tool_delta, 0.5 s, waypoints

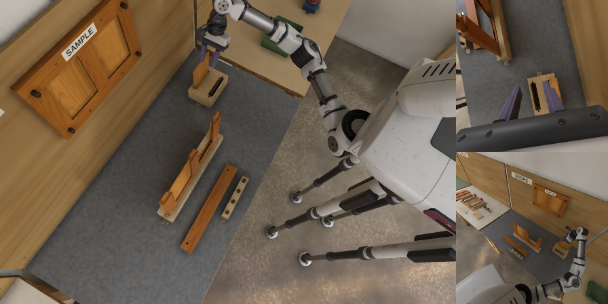R 4 861 724, -17 93 -34, -89 0 46, 41. Base. Camera 1143, 9 92 37, 100 -9 0

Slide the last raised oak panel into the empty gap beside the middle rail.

R398564538 B500500500
